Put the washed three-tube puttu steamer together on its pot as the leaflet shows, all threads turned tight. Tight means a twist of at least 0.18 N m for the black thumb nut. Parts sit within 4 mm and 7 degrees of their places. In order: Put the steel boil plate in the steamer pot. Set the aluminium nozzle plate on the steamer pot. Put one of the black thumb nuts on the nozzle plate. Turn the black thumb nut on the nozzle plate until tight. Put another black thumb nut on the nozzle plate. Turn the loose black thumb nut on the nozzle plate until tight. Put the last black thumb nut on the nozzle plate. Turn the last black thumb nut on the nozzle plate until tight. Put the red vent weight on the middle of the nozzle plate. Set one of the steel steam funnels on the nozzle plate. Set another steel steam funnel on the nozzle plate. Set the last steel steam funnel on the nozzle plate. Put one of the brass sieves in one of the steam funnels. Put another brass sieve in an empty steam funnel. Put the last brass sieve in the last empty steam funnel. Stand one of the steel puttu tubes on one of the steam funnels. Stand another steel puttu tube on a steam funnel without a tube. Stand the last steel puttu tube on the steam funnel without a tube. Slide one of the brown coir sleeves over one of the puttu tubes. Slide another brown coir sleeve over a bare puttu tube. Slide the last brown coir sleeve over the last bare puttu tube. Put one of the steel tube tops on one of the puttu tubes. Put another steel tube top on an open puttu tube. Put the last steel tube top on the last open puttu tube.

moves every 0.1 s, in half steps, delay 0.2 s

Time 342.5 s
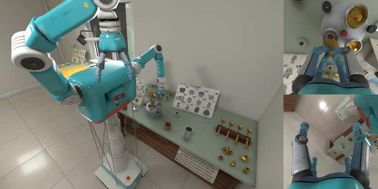C533 R481543360500600501561499579126t500427623i572500623m500572623r428500623e419526358 L551692526500600500407500464006t500512623i510500623m500493622r491500623e538579567

L497514494i465503469r534504470
L498514499i465504469r534504470
L497512501i465504469r534504470
L497512501i465504469m500530475r534504470
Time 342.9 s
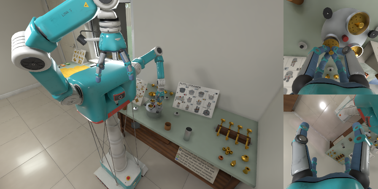C533 R481544360500600501561499579126t500427623i572500623m500572623r428500623e419526358 L550695523500600500407500464006t500512623i510500623m500493622r491500623e540585567

L500516500i465504469r534504470
L500514500t500472479i465504469r534504470
Li465504469r534504470
Li465504469r534504470
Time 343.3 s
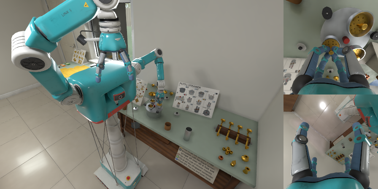C533 R481544360500600501561499579126t500427623i572500623m500572623r428500623e419526358 L550699523500600500407500464006t500512623i510500623m500493622r491500623e540589568

Li465504469m500529475r534504470
Li465504469r534504470
L499502502i465504469r534504470
L499508502i465504469r534504470
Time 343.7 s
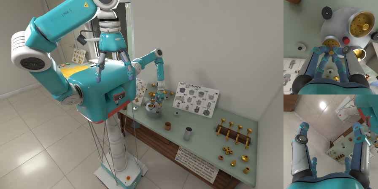C533 R481544360500600501561499579126t500427623i572500623m500572623r428500623e419526358 L550699523500600500407500464006t500512623i510500623m500492622r491500623e540590568

L499512502i465504469m500529476r534504470
L500512500i465504469r534504470
L498510499i465504469r534504470
Lt500472478i465504469r534504470
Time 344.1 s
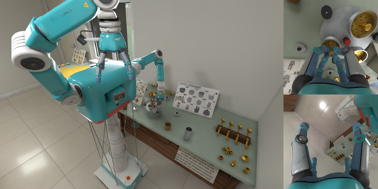C533 R481544360500600501561499579126t500427623i572500623m500572623r428500623e419526358 L550702523500600500407500464006t500512623i510500623m500492622r491500623e541591568

Li465504469r534504470
L499500502i465504469r534504470
Li465504469r534505470
Lt500485491i480502487m500516490r520502488
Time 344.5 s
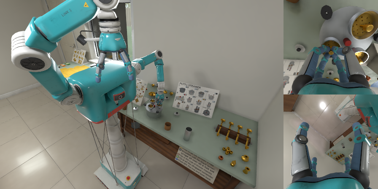C533 R481544360500600501561499579126t500427623i572500623m500572623r428500623e419526358 L550703523500600500407500464006t500511623i510500623m500492622r491500623e541593568

Lt500500501i499500500m500501500r501500500
Lt500502500i501500500m500499500r499500500
Lt500503500i502500500m500498500r498500500
Lt500503499i503500499m500497499r497500499
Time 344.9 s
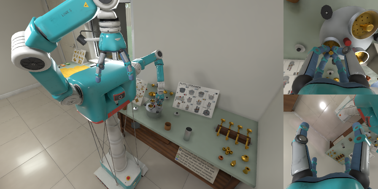C533 R481544360500600501561499579126t500427623i572500623m500572623r428500623e419526358 L550702523500600500407500464009t500513624i512500624m500491623r490500624e541593568

Lt500508499i508500499m500490499r490500499
Lt500515500i518500499m500481500r481500499
Lt500522500i523500500m500475500r476500500
Lt500524501i525500501m500473501r474500501
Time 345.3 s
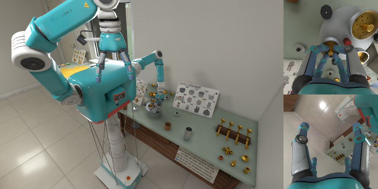C533 R481544360500600501561499579126t500427623i572500623m500572623r428500623e419526358 L550703523500600500407500464021t500519623i517500623m500485622r484500623e541593568

Lt500519500
Lt500509500i511500500r488500500
Lt500502500
Lt500499500i502500500r498500500
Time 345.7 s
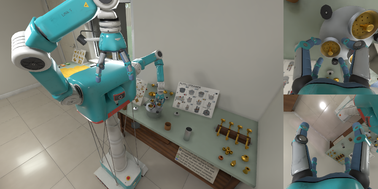C533 R481544360500600501561499579126t500427623i572500623m500572623r428500623e419526358 L550703523500600500407500464074t500545623i542500624m500458623r458500624e541593568

hold
hold
hold
hold
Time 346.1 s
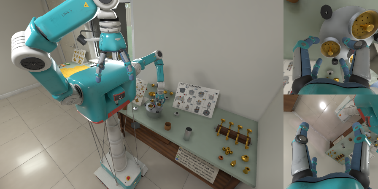C533 R481544360500600501561499579126t500427623i572500623m500572623r428500623e419526358 L550703523500600500407500464076t500545623i545500623m500455623r455500623e541593568

hold
L500490500
L500476500
L505466496
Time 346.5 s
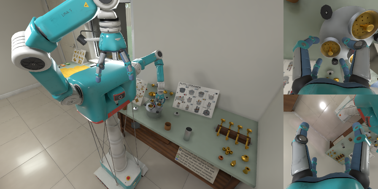C533 R481544360500600501561499579126t500427623i572500623m500572623r428500623e419526358 L550703523500600500407500464076t500545623i545500623m500455623r455500623e541593568

L514460487
L534462471
L557470453
L574480438
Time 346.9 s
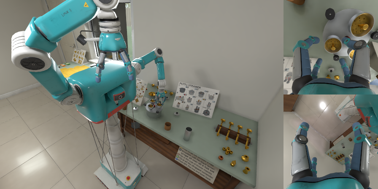C533 R481543360500600501561499579126t500427623i572500623m500572623r428500623e419526358 L552695521500600500407500464076t500545623i545500623m500455623r455500623e540588567

L584488429
L587492422
L586494417
L580496411
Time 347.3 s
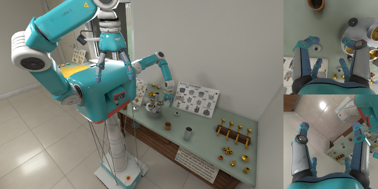C533 R482544360500600501561499579126t500427623i572500623m500572623r428500623e419526358 L569692507499600500406500465076t500545623i545500623m500455623r455500623e545596564

L573498407
L564496403
L555496398
L547496391
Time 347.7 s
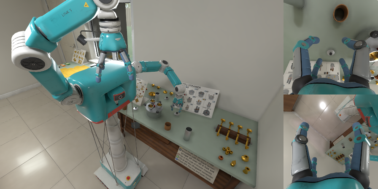C533 R482544360500600501561499579126t500427623i572500623m500572623r428500623e419526358 L587691487499600500406499465076t500545623i545500623m500455623r455500623e555612550

L538496387
L533500388
L528506393
L522512408
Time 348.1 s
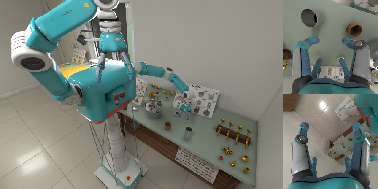C533 R482544360500600501561499579126t500427623i572500623m500572623r428500623e419526358 L597691462499600500406499465076t500545623i545500623m500455623r455500623e563622528

L517520430
L513524455
L505522478
L501514494
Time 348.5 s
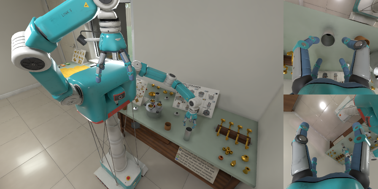C533 R482544359500600501561499579126t500427623i572500623m500572623r428500623e419526358 L602695444499600500406500465076t500545623i545500623m500455623r455500623e565626506

hold
L499500502
hold
hold
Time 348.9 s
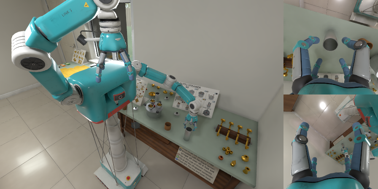C533 R482544360500600501561499579126t500427623i572500623m500572623r428500623e419526358 L602698442500600500406500465076t500545623i545500623m500455623r455500623e564628501

hold
L501506503t500497500i496500500m500504500r504500500
L501516503t500487498i482500497m500518497r518500497
L501526503t500495499i493500499m500507499r507500499
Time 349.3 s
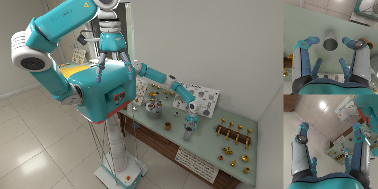C533 R482544360500600501561499579126t500427623i572500623m500572623r428500623e419526358 L603698442500600500406500465076t500545623i545500623m500455623r455500623e564628501

L501534503t500501500i502500500m500498500r498500500
L499544502
L497552501
L497548501
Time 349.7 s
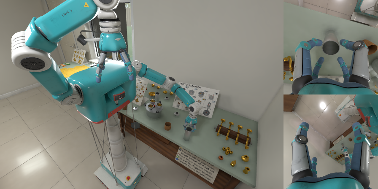C533 R482544360500600501561499579126t500427623i572500623m500572623r428500623e419526358 L603705442500600500406500465064t500540623i538500623m500462623r462500623e563630499

L499536502
L499518502
L499504502
L498498499
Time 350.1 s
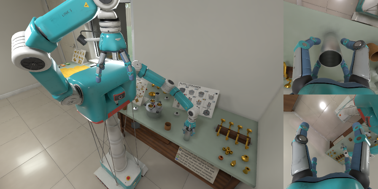C533 R482544360500600501561499579126t500427623i572500623m500572623r428500623e419526358 L603715442500600500406500465069t500541623i542500623m500459623r458500623e560635494

hold
hold
hold
hold
Lt500496500i496500500m500504500r504500500
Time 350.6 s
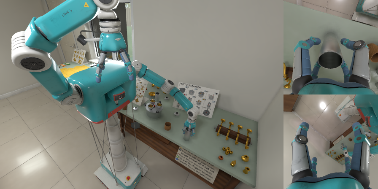C533 R482544360500600501561499579126t500427623i572500623m500572623r428500623e419526358 L603716442500600500406500465070t500541623i542500623m500459623r458500623e560635494

L501496503t500495500i495500500m500505500r505500500
Lt500495500i495500500r505500500
Lt500495500i495500500m500505500r505500500
Lt500495500i495500500m500505500r505500500
Lt500495500i495500500m500505500r505500500
Lt500495500i495500500m500505500r505500500
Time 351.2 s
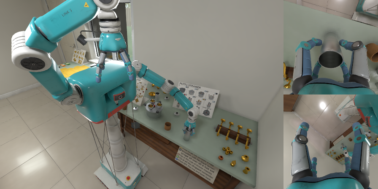C533 R482544360500600501561499579126t500427623i572500623m500572623r428500623e419526358 L603716442500600500406500465059t500536623i537500623m500463623r463500623e560635494

Lt500499500i495500500m500505500r505500500
Lt500501500i495500500m500505500r505500500
L500496500i501500500m500499500r505500500
L500486500t500493498i491500497m500508497r509500497
